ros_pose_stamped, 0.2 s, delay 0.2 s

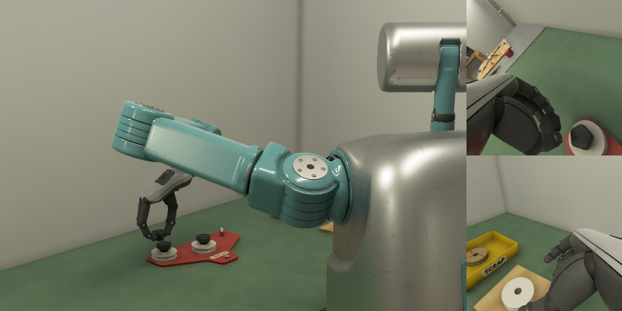R 546 -78 73, 43 51 -74, 76 -65 0, 51, tips 15 2 124, 15 92 125, 6 44 74. L 466 438 77, 0 0 -100, 44 -90 0, 25, tips 16 -26 124, 24 -66 125, 6 -66 125. Base. Camera -842 562 550, 95 -21 -23, -22 -98 -1
right_pose: {position: {x: 0.5464, y: -0.0781, z: 0.0726}, orientation: {x: -0.847, y: -0.393, z: -0.326, w: 0.151}}
right_gripper: {position: 0.0510}
right_thumb: {thumb_x: 0.0149, thumb_y: 0.0017, thumb_z: 0.1245}
right_index: {index_x: 0.0147, index_y: 0.0918, index_z: 0.1255}
right_middle: {middle_x: 0.0063, middle_y: 0.0437, middle_z: 0.0738}
left_pose: {position: {x: 0.4655, y: 0.4381, z: 0.0770}, orientation: {x: -0.974, y: -0.224, z: 0.000, w: 0.001}}
left_gripper: {position: 0.0249}
left_thumb: {thumb_x: 0.0157, thumb_y: -0.0263, thumb_z: 0.1240}
left_index: {index_x: 0.0242, index_y: -0.0662, index_z: 0.1250}
left_middle: {middle_x: 0.0063, middle_y: -0.0662, middle_z: 0.1249}
base: {forward: 0.0000, left: 0.0000, turn_left: 0.000}

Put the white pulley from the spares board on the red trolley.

right_pose: {position: {x: 0.5614, y: -0.0585, z: 0.0512}, orientation: {x: -0.848, y: -0.394, z: -0.322, w: 0.146}}
right_gripper: {position: 0.0452}
right_thumb: {thumb_x: 0.0149, thumb_y: 0.0043, thumb_z: 0.1245}
right_index: {index_x: 0.0147, index_y: 0.0894, index_z: 0.1255}
right_middle: {middle_x: 0.0063, middle_y: 0.0443, middle_z: 0.0732}
left_gripper: {position: 0.0100}
left_thumb: {thumb_x: 0.0170, thumb_y: -0.0430, thumb_z: 0.1191}
left_index: {index_x: 0.0224, index_y: -0.0578, index_z: 0.1229}
left_middle: {middle_x: 0.0063, middle_y: -0.0573, middle_z: 0.1212}
